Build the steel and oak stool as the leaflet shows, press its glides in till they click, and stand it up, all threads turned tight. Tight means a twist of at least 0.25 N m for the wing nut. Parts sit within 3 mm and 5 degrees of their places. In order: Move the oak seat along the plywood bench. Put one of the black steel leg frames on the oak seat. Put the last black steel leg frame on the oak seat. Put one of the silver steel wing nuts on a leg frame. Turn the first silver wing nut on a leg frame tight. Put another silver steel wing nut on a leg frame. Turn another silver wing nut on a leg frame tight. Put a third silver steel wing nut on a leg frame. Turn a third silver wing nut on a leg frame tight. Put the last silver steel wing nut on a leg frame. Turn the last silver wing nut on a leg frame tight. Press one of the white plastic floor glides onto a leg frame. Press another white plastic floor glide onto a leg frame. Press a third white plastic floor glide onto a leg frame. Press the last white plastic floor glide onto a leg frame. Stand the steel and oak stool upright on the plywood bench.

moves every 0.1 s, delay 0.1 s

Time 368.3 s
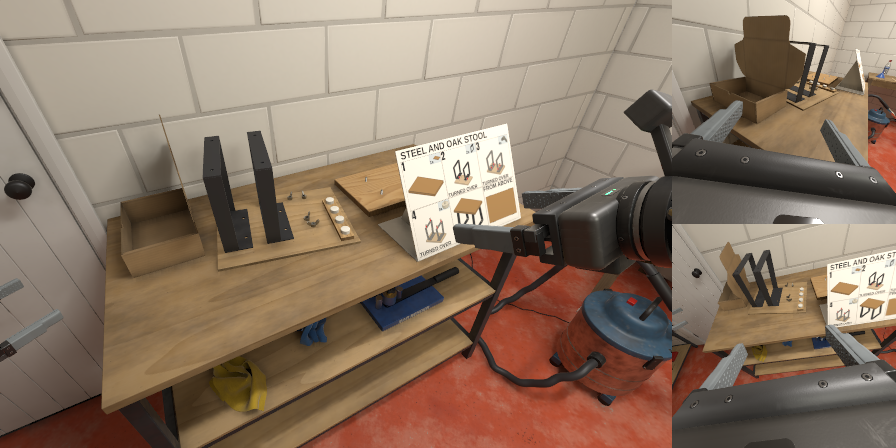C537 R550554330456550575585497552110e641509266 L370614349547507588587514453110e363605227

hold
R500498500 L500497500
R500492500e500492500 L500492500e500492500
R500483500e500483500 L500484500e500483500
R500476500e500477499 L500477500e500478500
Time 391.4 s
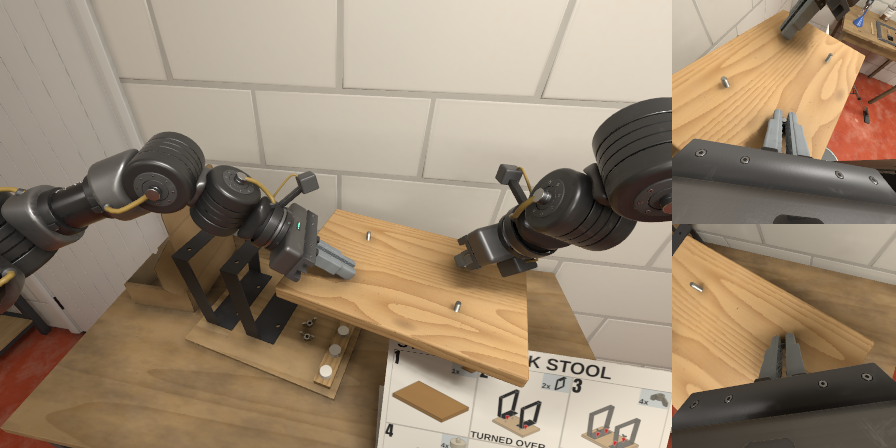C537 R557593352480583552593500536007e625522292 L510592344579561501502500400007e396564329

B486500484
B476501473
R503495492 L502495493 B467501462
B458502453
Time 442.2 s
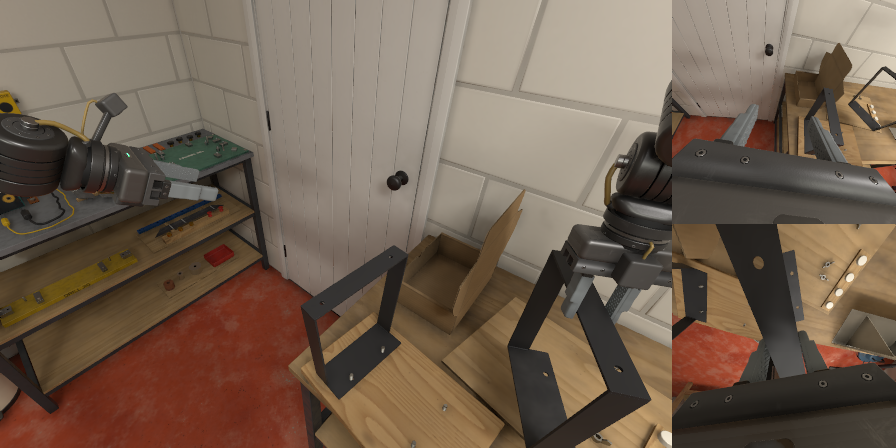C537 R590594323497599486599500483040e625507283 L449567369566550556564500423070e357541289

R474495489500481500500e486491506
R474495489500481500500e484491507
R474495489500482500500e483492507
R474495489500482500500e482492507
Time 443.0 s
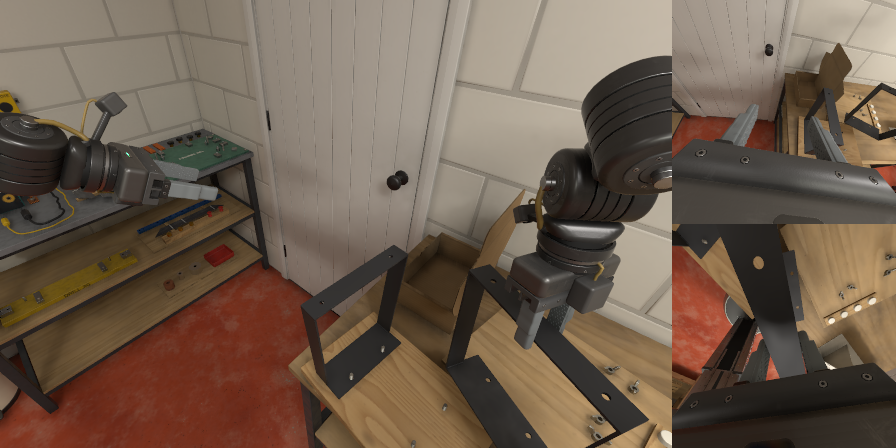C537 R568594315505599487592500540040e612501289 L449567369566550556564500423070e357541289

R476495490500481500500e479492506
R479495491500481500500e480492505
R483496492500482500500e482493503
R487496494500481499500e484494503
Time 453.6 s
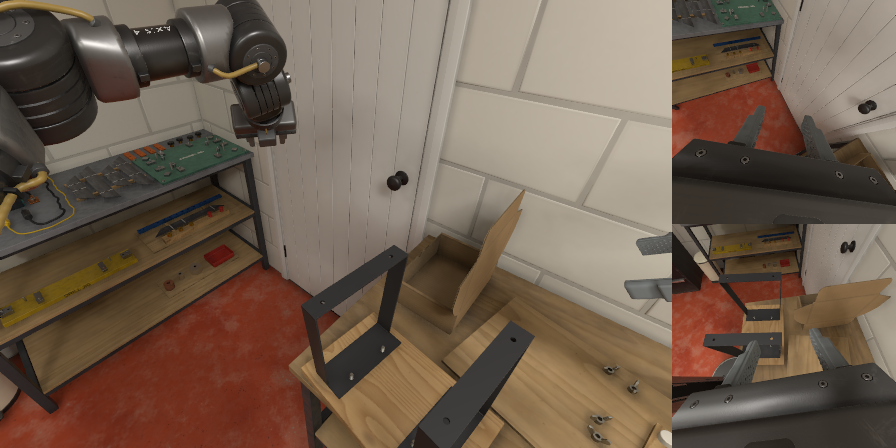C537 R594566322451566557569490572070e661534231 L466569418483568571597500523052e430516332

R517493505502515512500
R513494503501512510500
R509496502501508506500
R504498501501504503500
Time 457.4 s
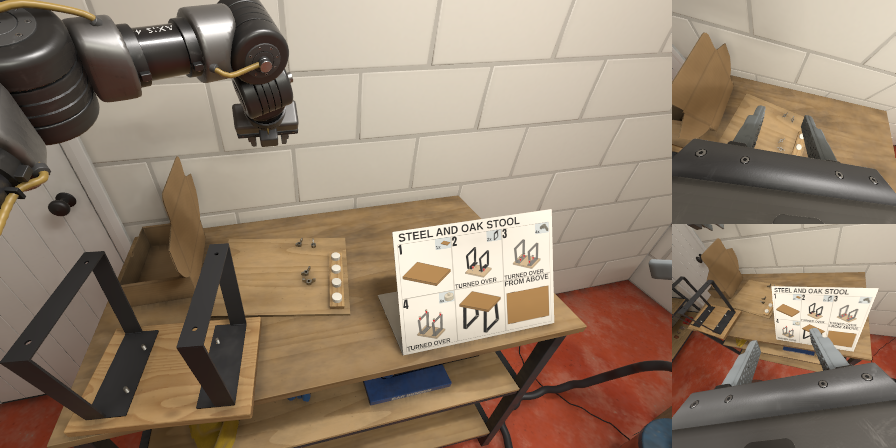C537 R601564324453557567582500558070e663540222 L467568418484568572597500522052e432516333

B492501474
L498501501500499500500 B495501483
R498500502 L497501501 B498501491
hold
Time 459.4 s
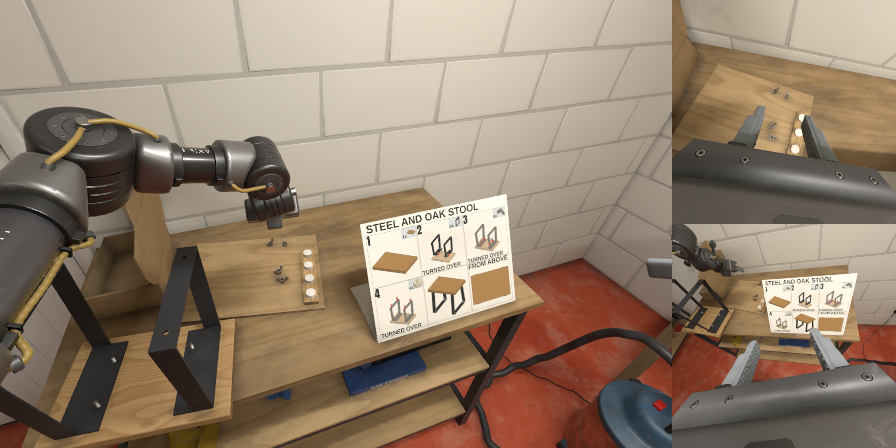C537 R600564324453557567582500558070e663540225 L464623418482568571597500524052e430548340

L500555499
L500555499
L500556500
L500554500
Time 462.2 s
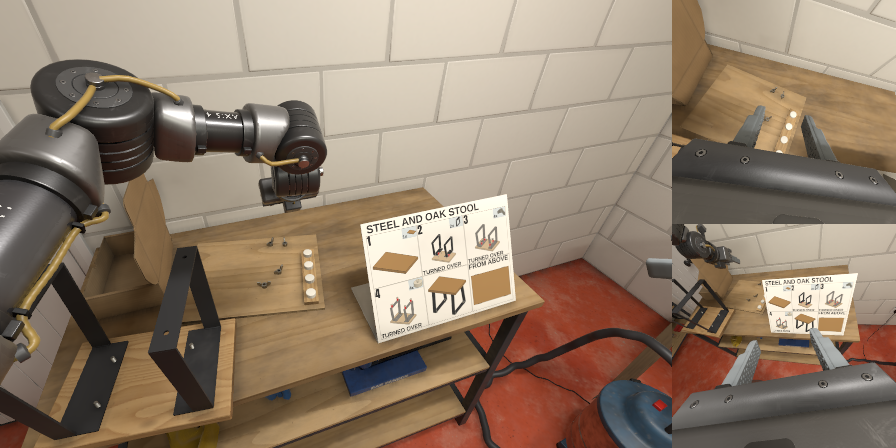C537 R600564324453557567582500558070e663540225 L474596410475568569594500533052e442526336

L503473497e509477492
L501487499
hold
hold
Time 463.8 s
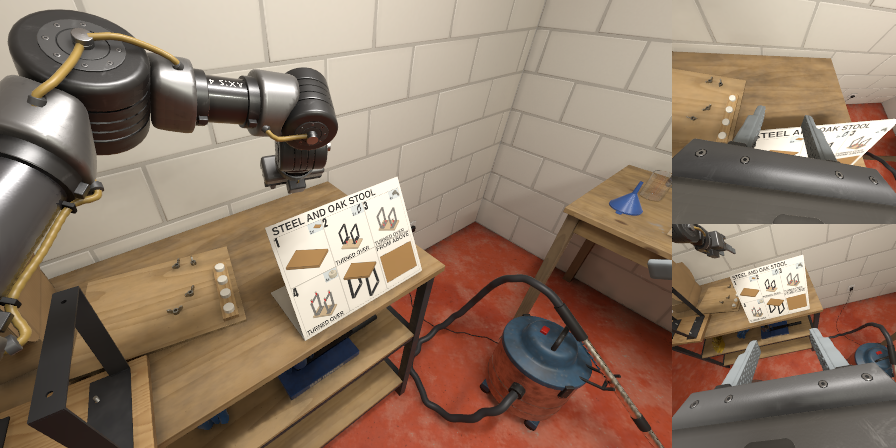C537 R601564324453557567582500558070e663541229 L476589409475568569594500534052e441520332

B500500430
B500500434
B500500441
B501500452
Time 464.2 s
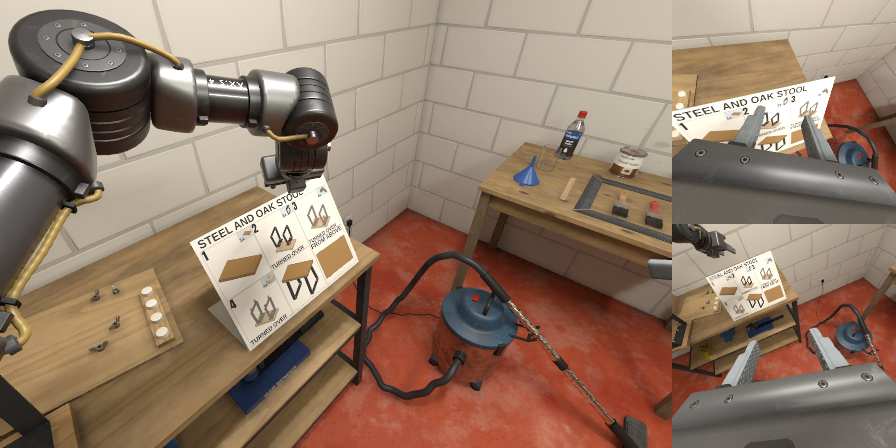C537 R601564324453557567582500558070e663541225 L475588409474568569594500535052e444520334

L498500500 B501500461
L497501501 B500500474
R498500502 B500500487
L496500500 B503500497
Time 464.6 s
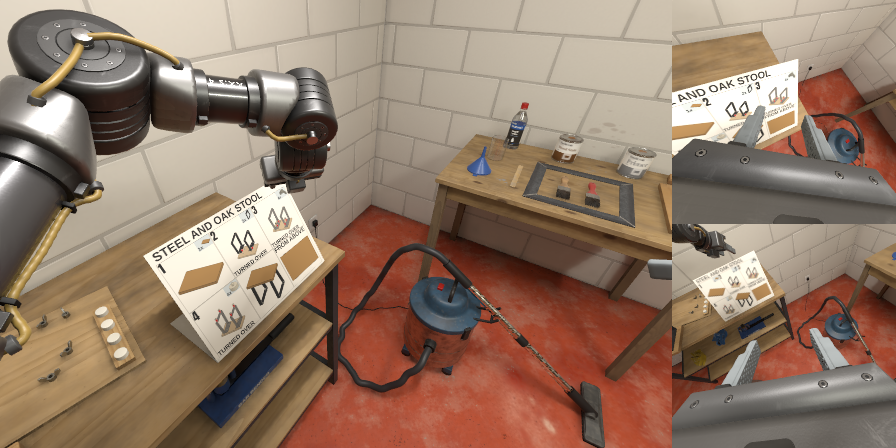C537 R600564324453557567582500558070e663540225 L475588409474568569594500535052e444520334

R497499501 L497500500 B511500500
B522500500
B533500500
B542500499
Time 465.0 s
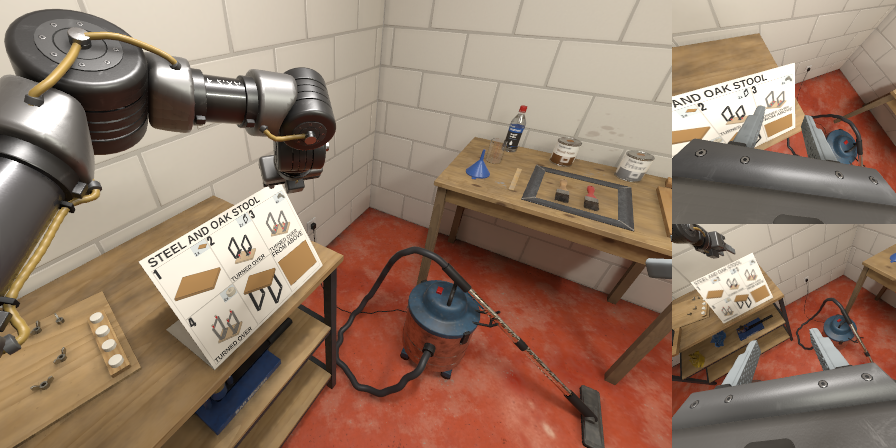C537 R600563324453557567582499557070e664540227 L475588410475567569594500534052e444520336

B550500499
B557500499
B561500499
B565500499
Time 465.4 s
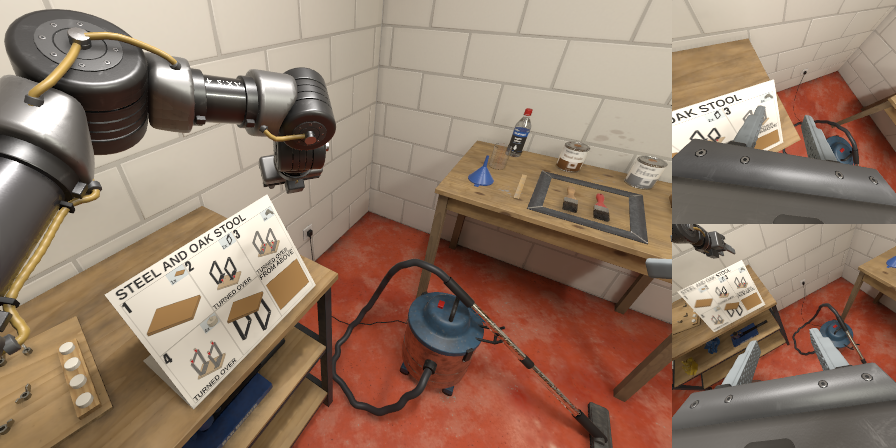C537 R600564324453557567582500558070e663540225 L475588409475568569594500534052e444520335

B565500500
B564500500
B561500500
B556500500
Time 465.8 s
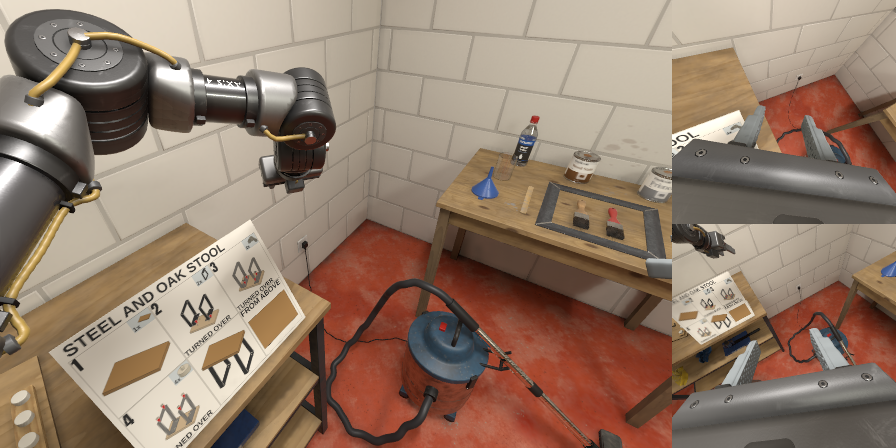C537 R600564324453557567582500558070e663540224 L475589409475568569594500534052e443520333

B550500500
B541500500
B533500500
B522500500
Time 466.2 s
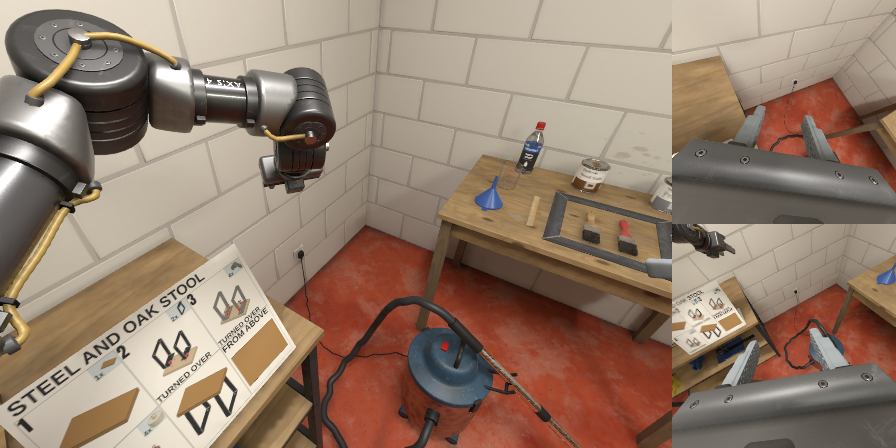C537 R600564324453557567582500558070e663540224 L475589409475568569594500534052e444520333

B511500500
B503500502
R499498495 B499500509
B499500519
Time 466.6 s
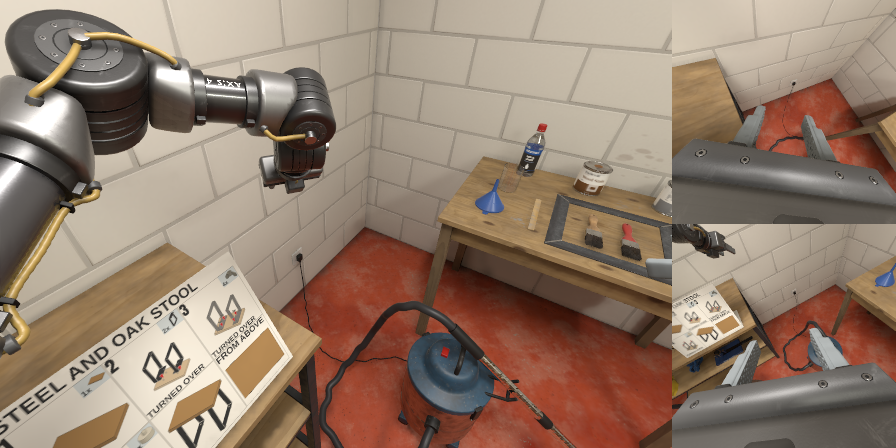C537 R600564324453557567582500558070e663540225 L475588409475568569594500534052e444520334

B500500528
R498501504 L497503503 B500500536
R498501504 L497502503499499500500 B500500544
B500500551
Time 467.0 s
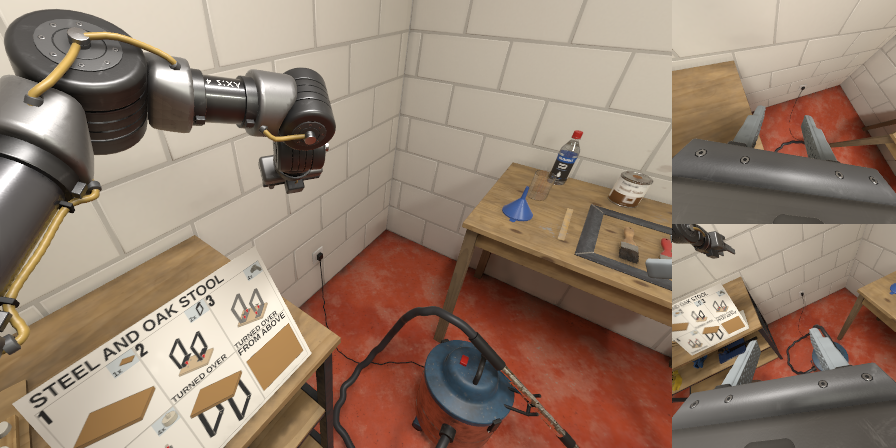C537 R600564324453557567582500558070e663540225 L474589409474568569594500535052e443520334

B500500556
L499499498 B500500562
R499499500 L499500499 B500500568
B500500573
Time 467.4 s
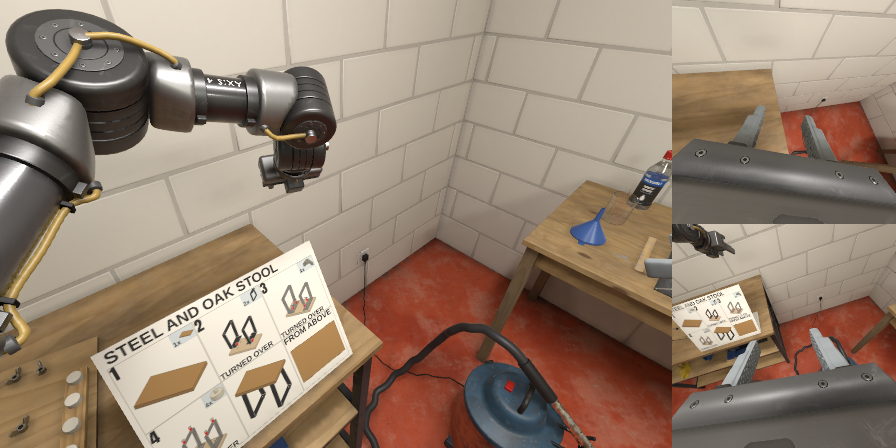C537 R600564324453557567582500558070e663540226 L474588409474568569594500535052e444520335

L498501501 B500500576
B500500578
B500500580
B500500581
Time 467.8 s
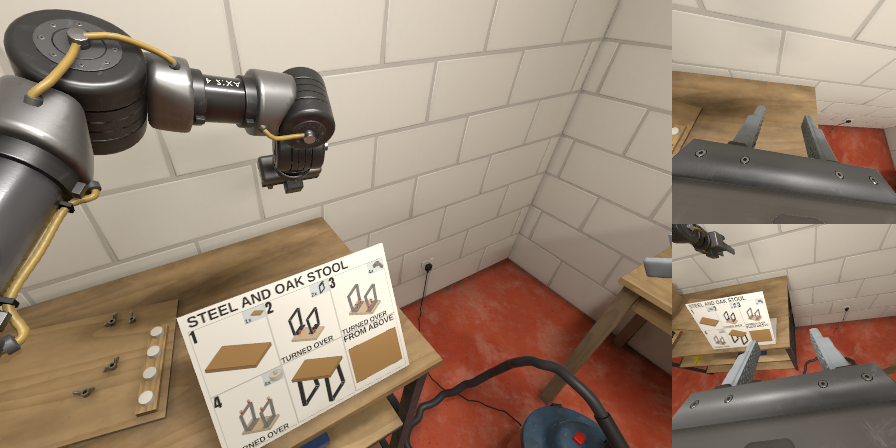C537 R600564324453557567582500558070e663540225 L474589409474568568594500535052e444520334

R500500499 B500500582
B500500580
B500500577
B500500573
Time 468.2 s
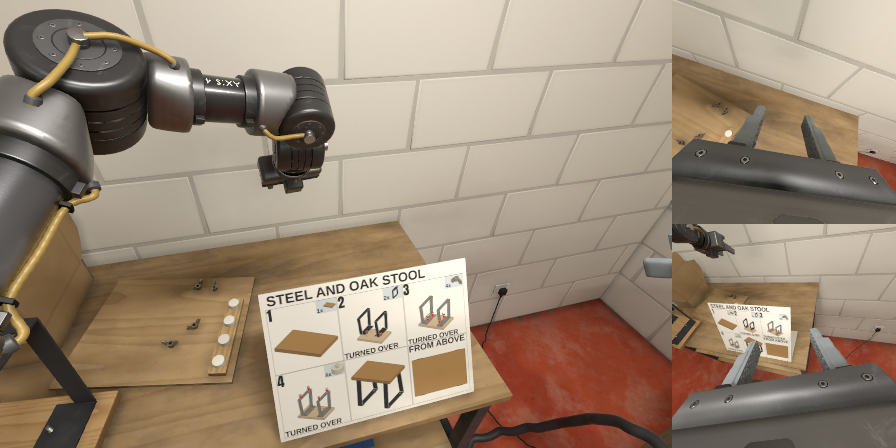C537 R600564324453557567582500558070e663540225 L474589409474568568594500535052e444520334

B500500571
B500500566
B500500560
B500500554
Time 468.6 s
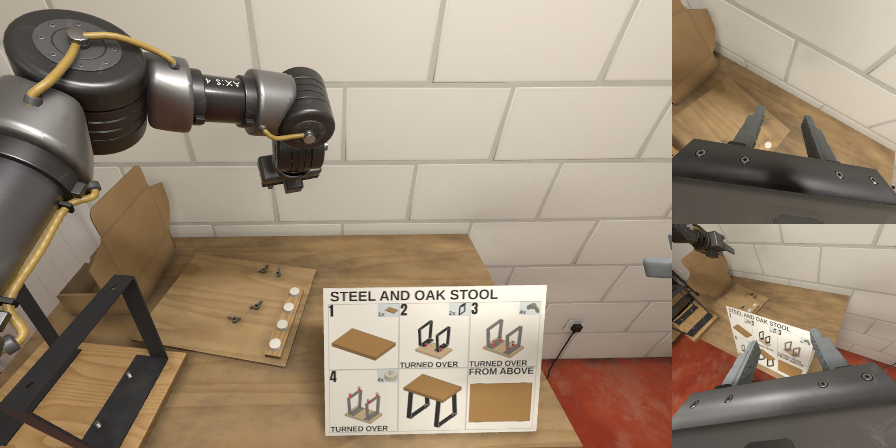C537 R600564324453557567582500558070e663540225 L474589409474568568594500535052e444520334

L501499500 B500500547
B500500539
R501499498 L502499499 B500500531
B499500523
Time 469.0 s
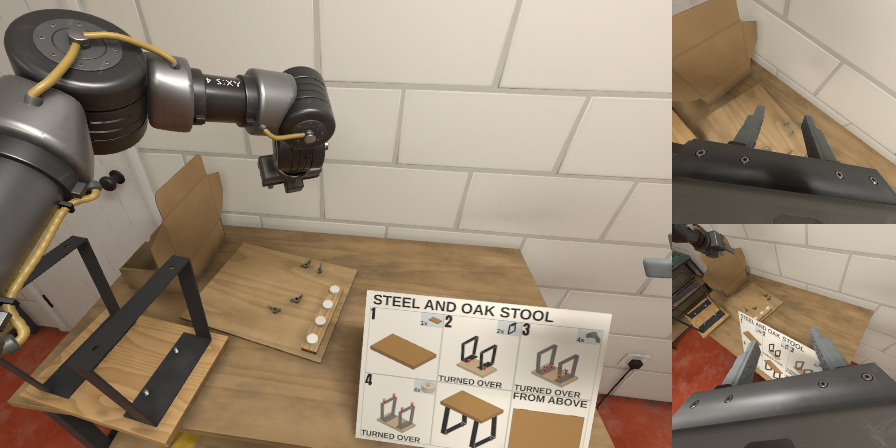C537 R600564324453557567582500558070e663540225 L475588409474568568594500535052e444519334

B499500514
R502500498 L502500499
L502500500
hold
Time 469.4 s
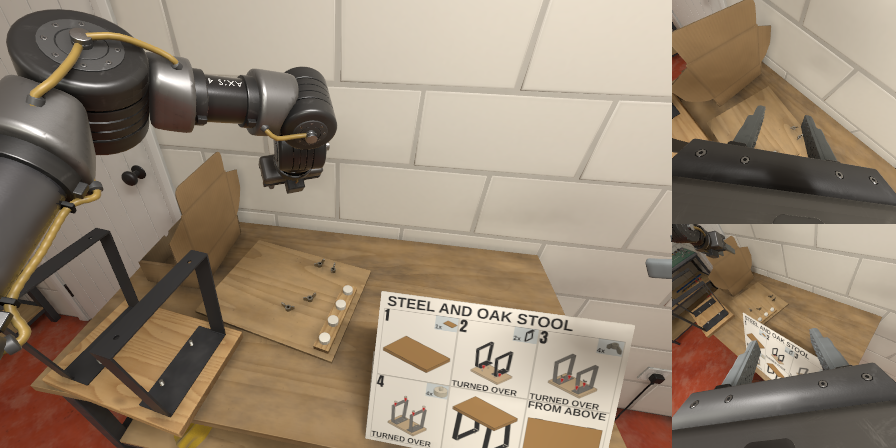C537 R601564324453557567582500557070e663540225 L475589409474568568594500535052e444520334

hold
L499500500
R498500500
hold
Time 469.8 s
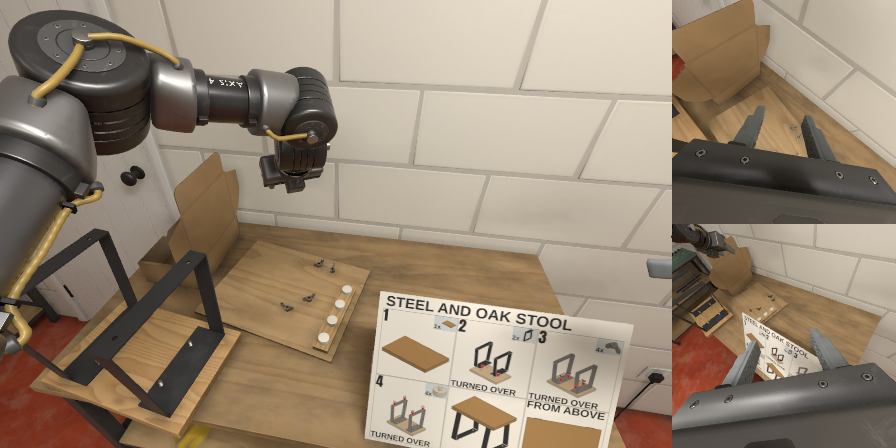C537 R600564324453557567582500558070e663540225 L475589409474568568594500535052e444520334

hold
hold
L517500490500504500500
L533500480500509500500e514487494
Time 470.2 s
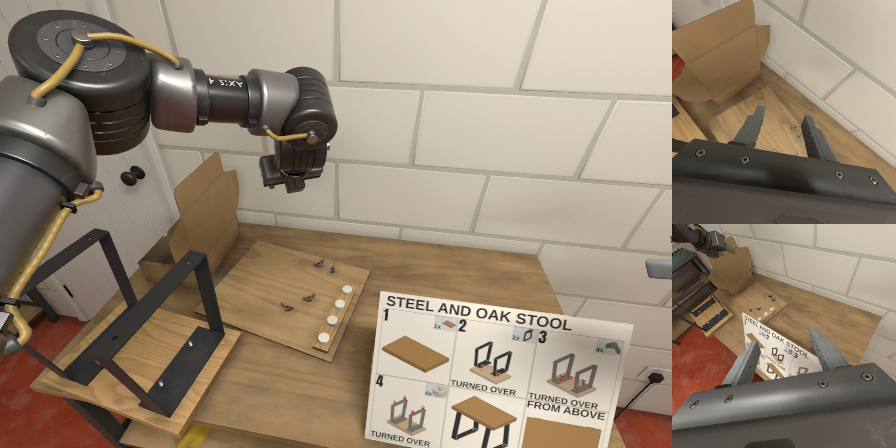C537 R600564324453557567582500558070e663540225 L477589408475568569594500533052e445519334

L541500474500511500500e519484492
L538499475500509500500
L524500484500506500500
L508500495
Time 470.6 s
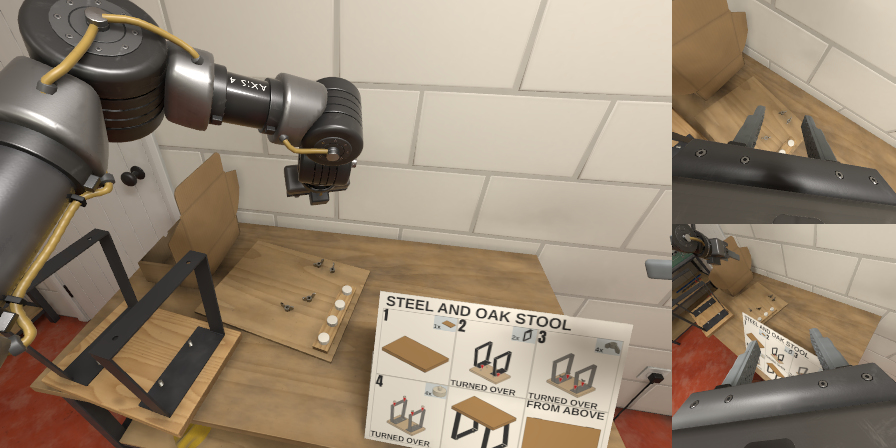C537 R600564324453557567582500558070e663540225 L492589399484568572598500521052e451515332

hold
hold
hold
hold
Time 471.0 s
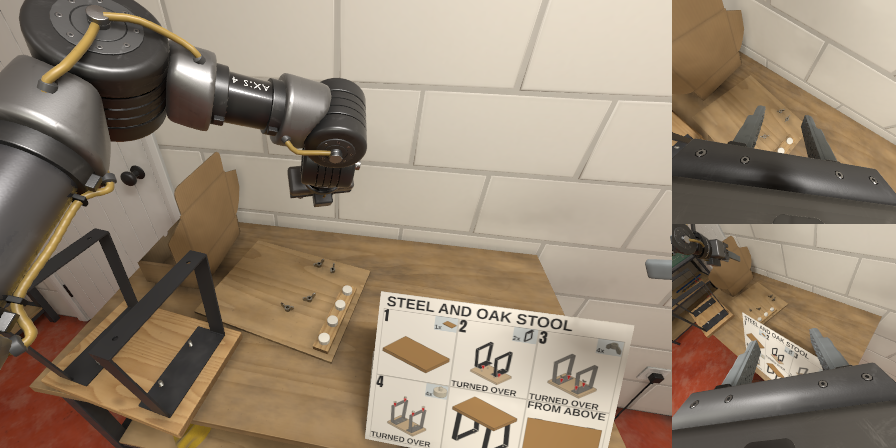C537 R600564324453557567582500558070e663540225 L492589399485568572598500520052e452515331

B500500498
B500500492
B500500483
B500500474
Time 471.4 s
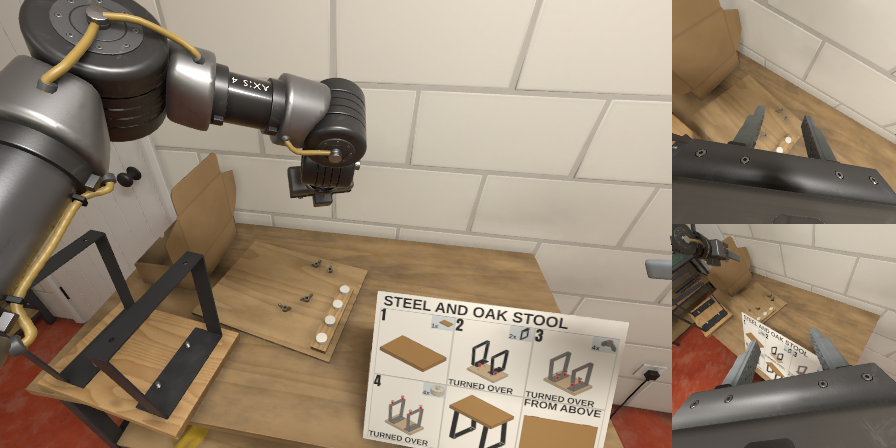C537 R600564324453557567582500558070e663540225 L492589399485568572598500520052e452515331

L502500499 B500500465
R502500498 L503499499 B500500457
L503499499500500500500 B500500450
B500500443
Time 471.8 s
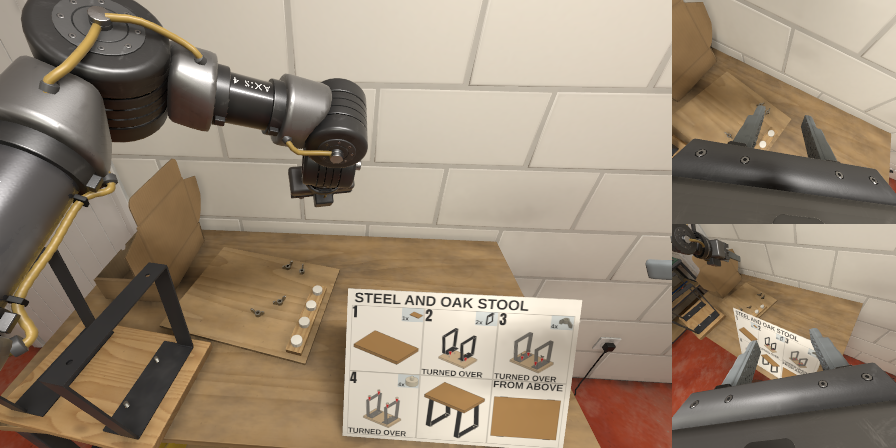C537 R600564324453557567582500557070e663540225 L492589399485568572598500520052e452515332

R500499499 B500500437
B500500432
B500500428
R501500499 L501499499 B500500425
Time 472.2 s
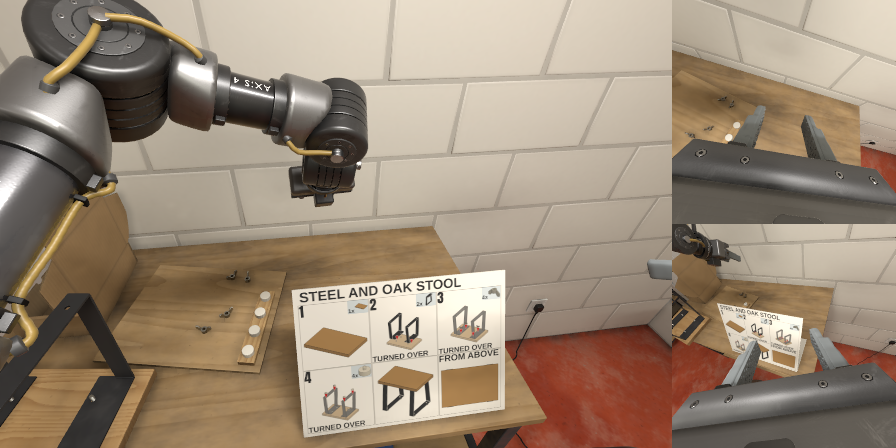C537 R601564324453557567582500558070e663541224 L493589399485568572598500520052e452515332

B500500422
R500500499 B500500420
B500500420
B500500418
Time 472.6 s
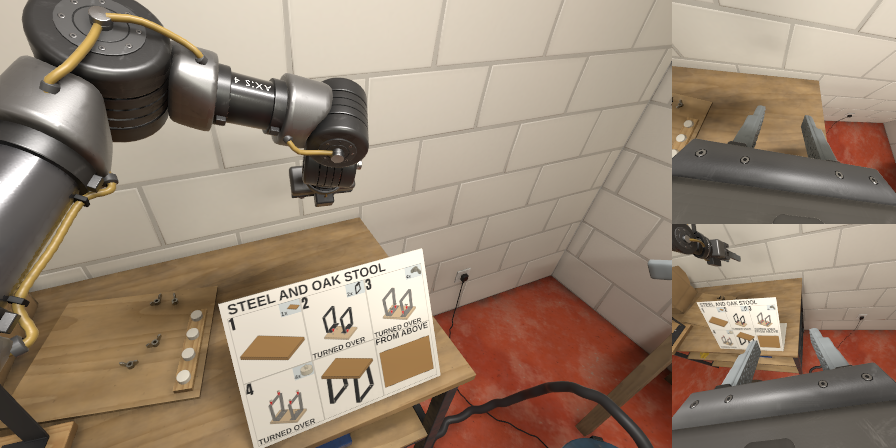C537 R601564324453557567582500558070e663541224 L493589399485568572598500520052e452515331

B500500421
B500500422
B500500427
B500500431
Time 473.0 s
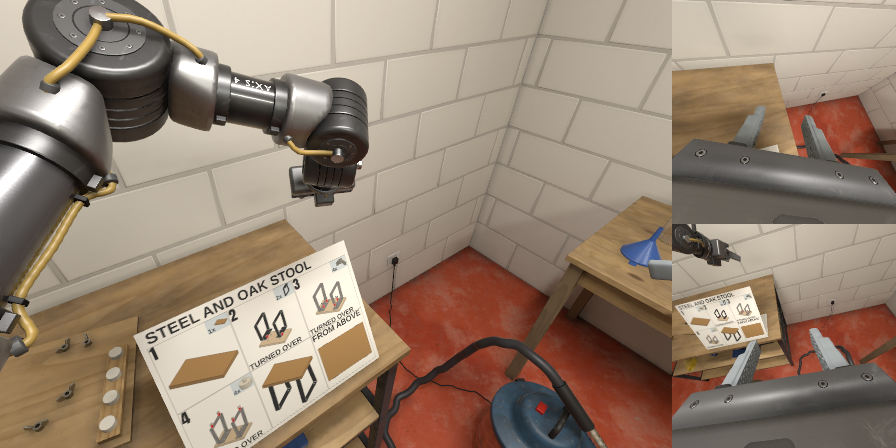C537 R601564324453557567582500558070e663541224 L493589399485568572598500520052e452515332

B500500437
B500500442
B500500448
B500500455
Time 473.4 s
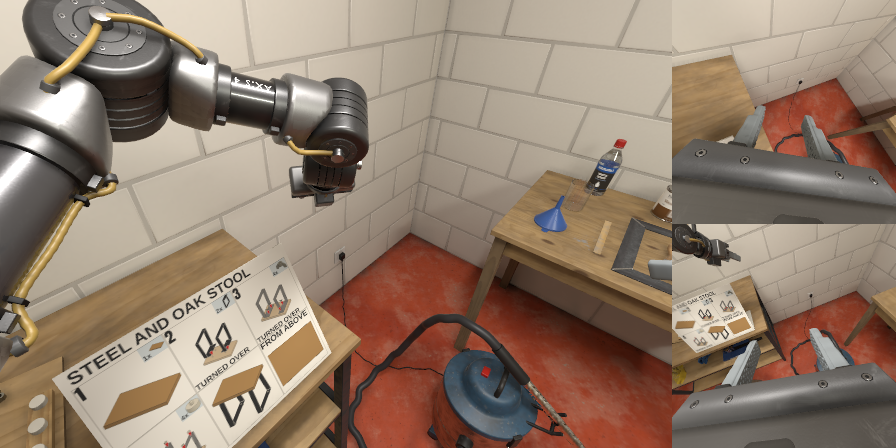C537 R601564324453557567582500558070e663541224 L493589399485568572598500520052e452515332

R499500501 L499500500 B500500464
R498500501 L498500500 B500500472
B500500481
B500500490
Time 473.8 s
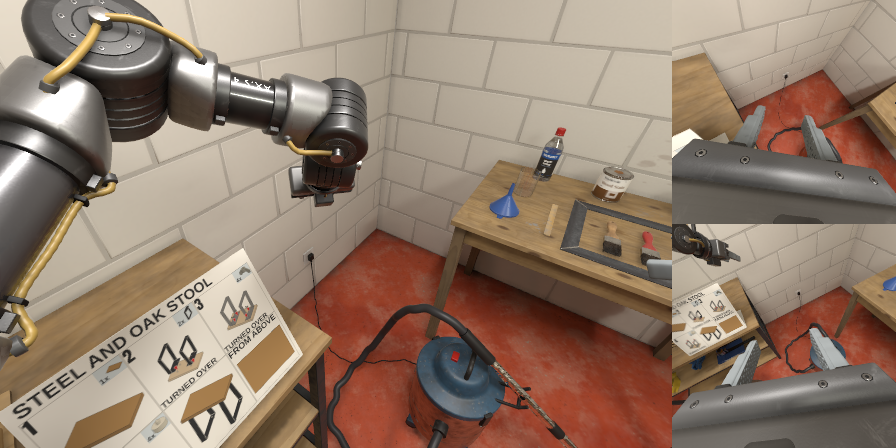C537 R600564324453557567582500558070e663541225 L492589399485568572598500520052e451515332

R498499501 L497500500 B503500497
B513500500
L499501502 B528500500
B542500500
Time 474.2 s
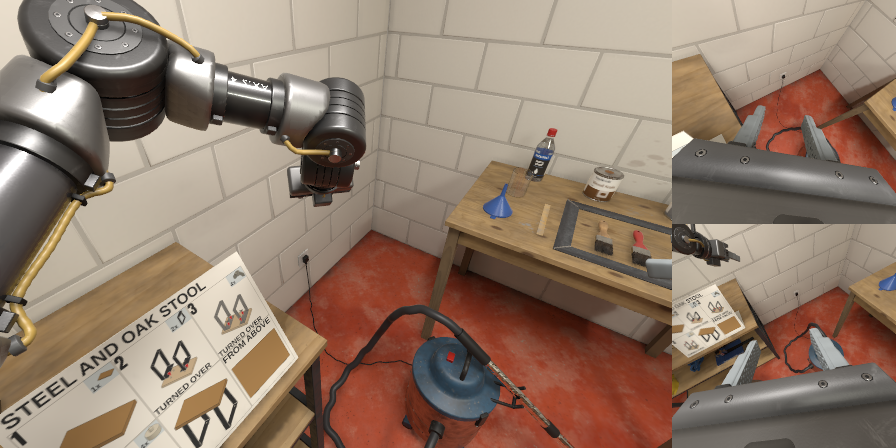C537 R600563324453557568582499557070e664541228 L492588399485567572598500520052e452515334

B551500500
R502504508 B555500500
B556500499
B549500499
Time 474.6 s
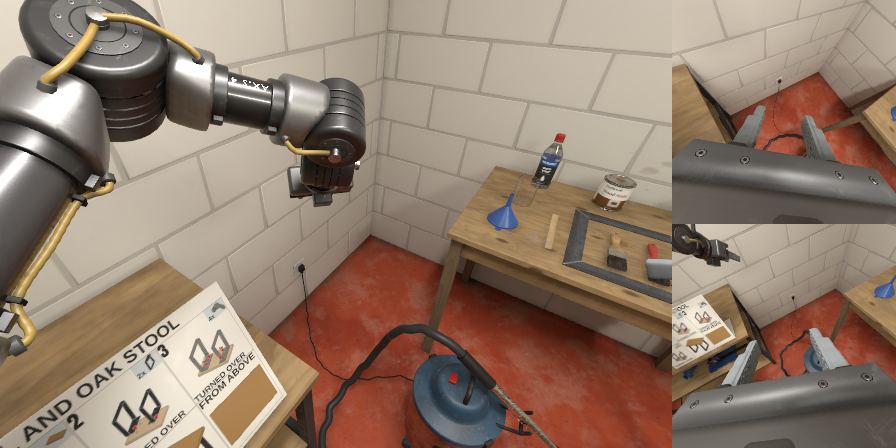C537 R600564324453557567582500558070e663540224 L492589398485568571598500520052e451515330

B540500500
B527500500
B512500500
B501500503
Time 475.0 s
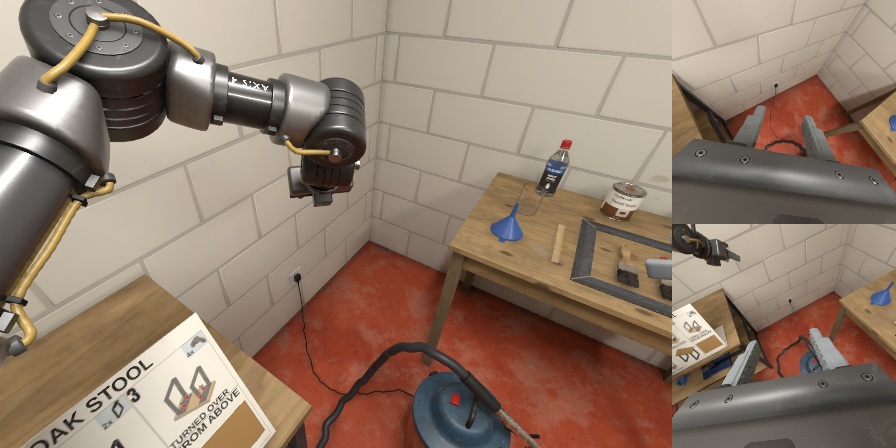C537 R600565324453558567582500558070e663540223 L492590398485568571598500520052e451515330

B499500510
B500500518
B500500526
R498502506 L498504505 B500500533
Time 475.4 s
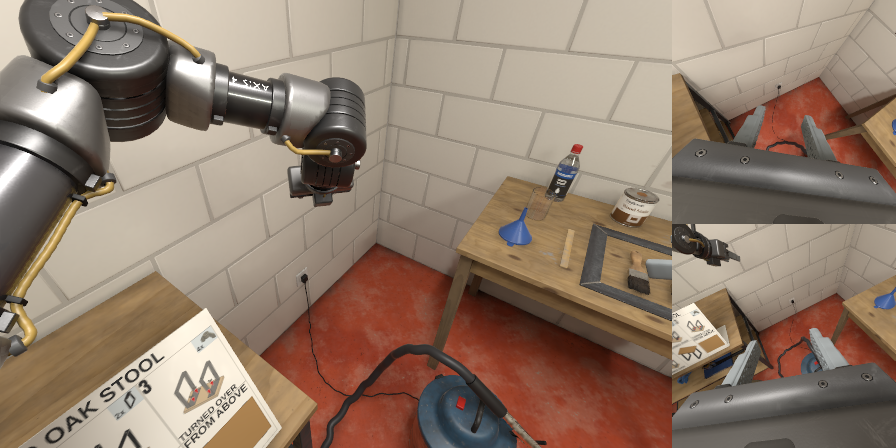C537 R600564324453557567582500558070e663541226 L492588399485568572598500520052e451515333

B500500540
B500500546
L498498497 B500500553
B500500558
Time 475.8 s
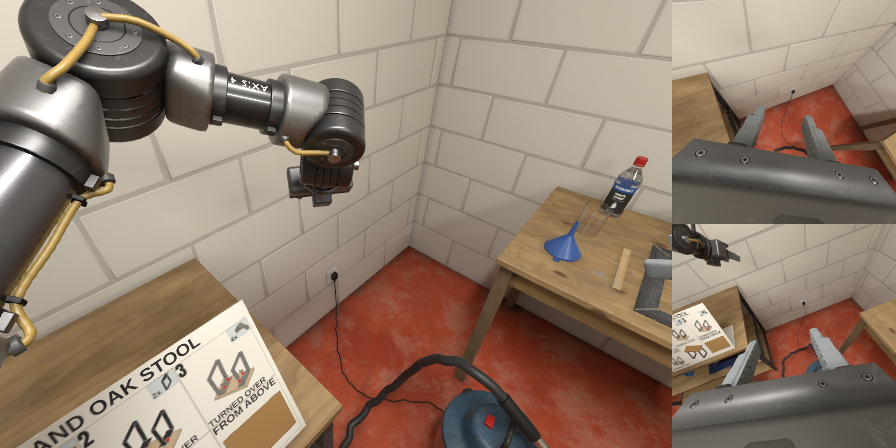C537 R600564324453557567582500558070e663540225 L492589399485568572598500520052e451515332

R499499501 B500500563
B500500567
L499501501 B500500571
B500500576
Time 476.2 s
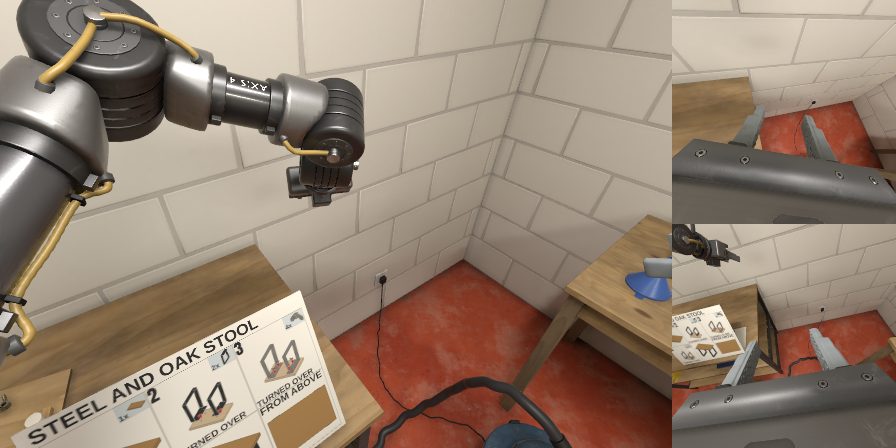C537 R600564324453557567582500558070e663540225 L491589399485568572598500520052e450515331

B500500578
L498499499 B500500580
L499499500500499500500 B500500582
R499500500 B500500582
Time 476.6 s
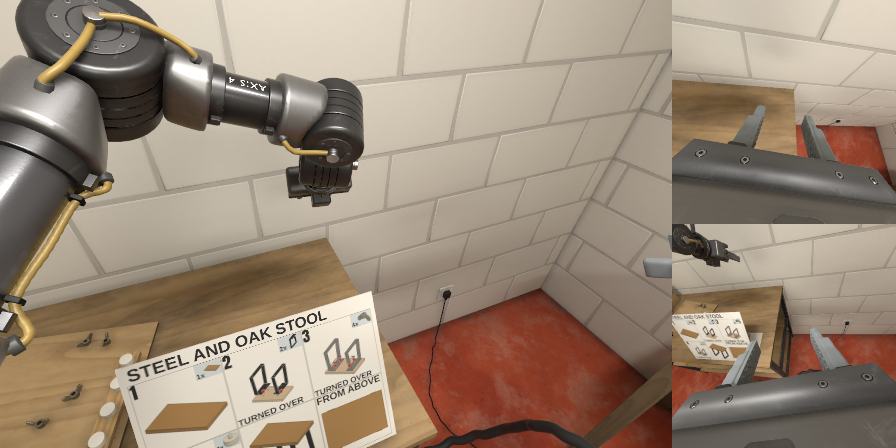C537 R600564324453557567582500558070e663540225 L491589399485568572598500521052e451515332

B500500583
B500500582
B500500581
B500500579
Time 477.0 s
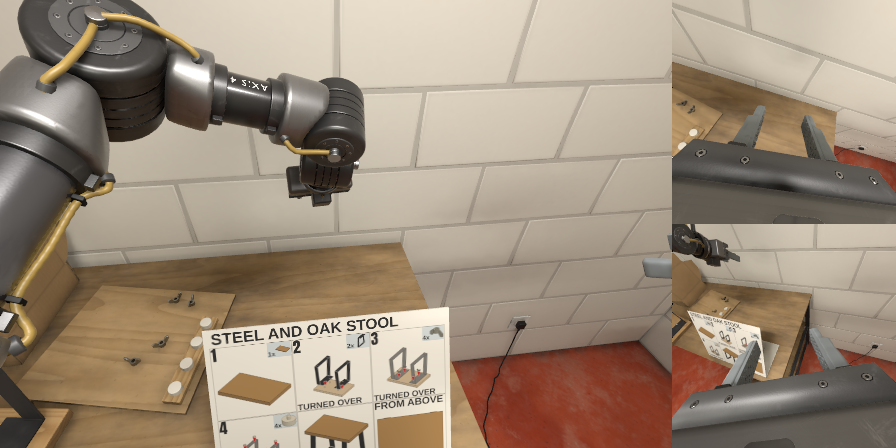C537 R600564324453557567582500558070e663540220 L491589399484568571598500521052e455515333

B500500576
B500500573
B500500569
B500500565
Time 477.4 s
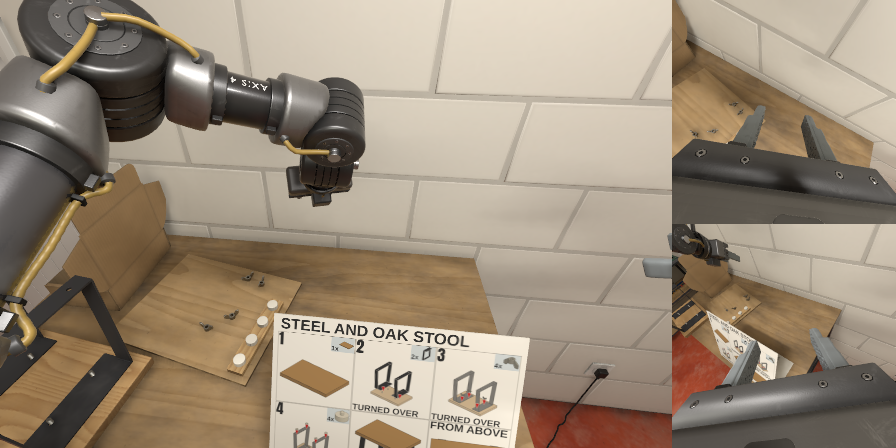C537 R600564324453557567582500558070e663540225 L491589399484568572598500521052e451515332

L500500499 B500500559
B500500553
R501500499 B500500547
L501499499 B500500541
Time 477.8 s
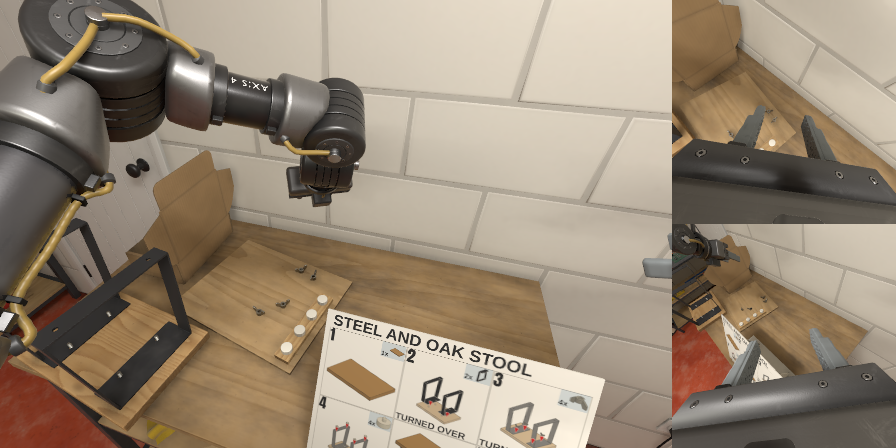C537 R600564324453557567582500558070e663540225 L491589399484568572598500521052e451515332

B500500534
R501500499 B500500527
L501500500500501500500 B500500519
B500500512
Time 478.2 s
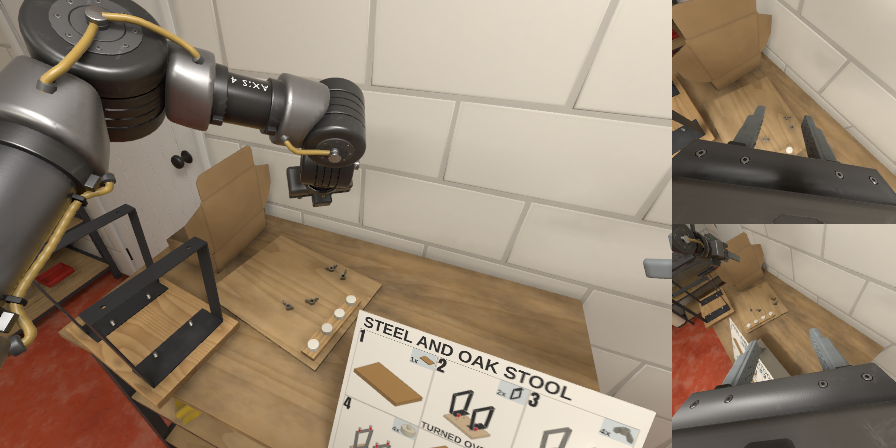C537 R600564324453557567582500558070e663540225 L492589399485568572598500521052e451515332

R501499498 L502499499
hold
R501500499
L500500500
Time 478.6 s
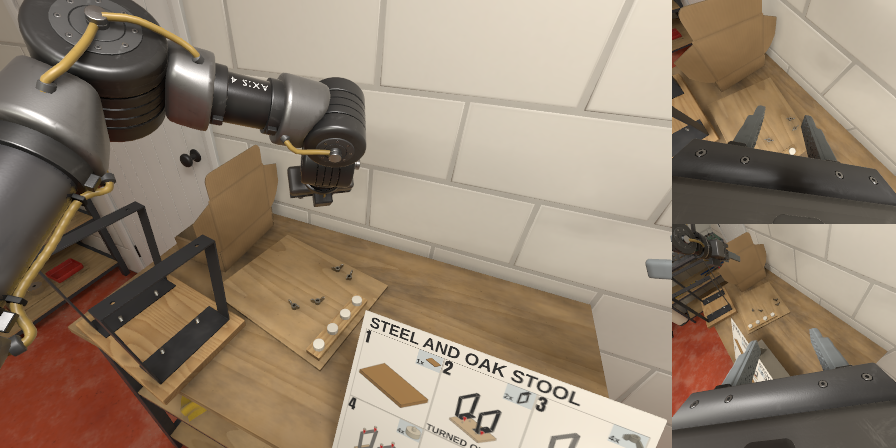C537 R600564324453557567582500558070e663540225 L492589399485568572598500520052e451515332

hold
hold
hold
hold
